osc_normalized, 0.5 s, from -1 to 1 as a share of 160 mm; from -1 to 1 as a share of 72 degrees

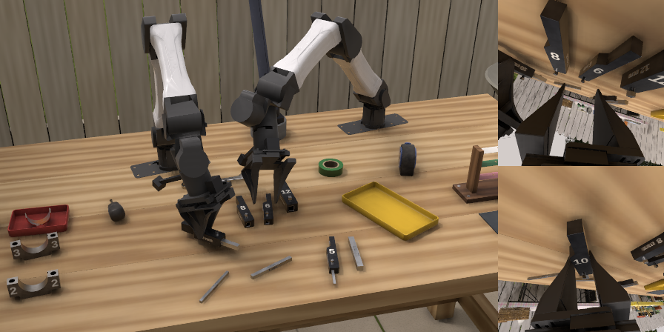R 412 -326 30, 33 23 -91, -60 80 -2, 25. L 375 -167 48, 68 -20 -70, 14 98 -15, 47. Camera 1518 -643 840, -81 31 -50, 37 93 -2

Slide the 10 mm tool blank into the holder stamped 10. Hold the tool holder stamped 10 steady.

[-0.019, 0.001, -0.082, 0.003, 0.005, -0.001, 0.62, -0.076, 0.075, 0.011, 0.143, 0.103, -0.168, -0.25]
